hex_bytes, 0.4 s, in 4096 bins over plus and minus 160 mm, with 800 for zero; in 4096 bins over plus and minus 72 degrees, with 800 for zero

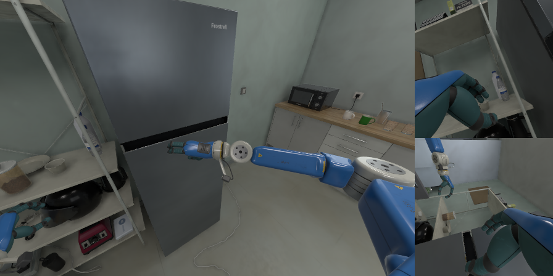R -99 325 413, -65 56 52, -74 -61 -28, 72, tips 15 4 124, 21 90 125, 4 90 125. L -559 464 264, -8 63 78, 55 68 -49, 36, tips 15 -21 124, 21 -72 125, 4 -72 126. Base. Head -6 32. Camera 1602, 0 52 85, 100 0 0

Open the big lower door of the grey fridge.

925A79C0174E829B434008008008008008008008008008007FB7FF802800800800A14800800800800800800800800800800800800800800
